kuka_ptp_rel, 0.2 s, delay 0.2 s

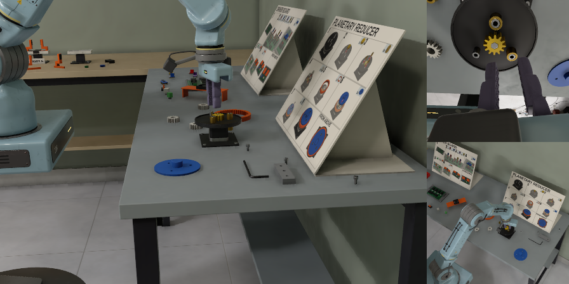R joints 20 35 8 102 -20 50 -37, 560 -125 97, 1 0 -100, 27 -96 0, 22. Torso joints 416. Camera 469 -1267 349, 8 95 -29, 100 -9 -2

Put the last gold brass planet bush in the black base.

PTP_REL {A1 -5.91, A2 1.53, A3 -5.05, A4 -2.46, A5 4.24, A6 1.51, A7 17.64}
